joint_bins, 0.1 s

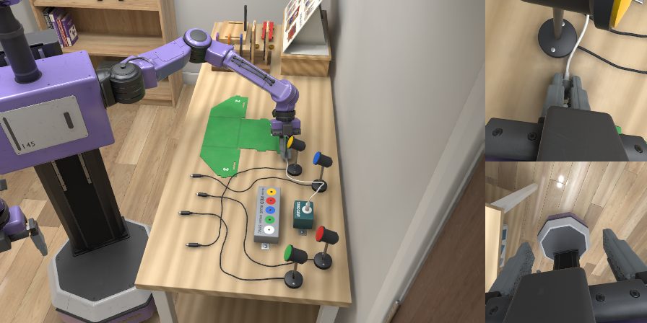R joints 137 22 52 87 105 95 -163, 521 -107 248, 0 0 -100, 0 -100 0, 94. L joints 87 121 74 85 -41 -68 -48, 279 691 19, 44 -15 -88, -33 -94 0, 11. Torso joints 692. Base. Camera 1169 121 1013, -65 30 -70, 42 91 0

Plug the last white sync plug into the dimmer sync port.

128 128 128 128 128 128 128 255 127 129 130 130 128 127 130 0 128 128 128 128
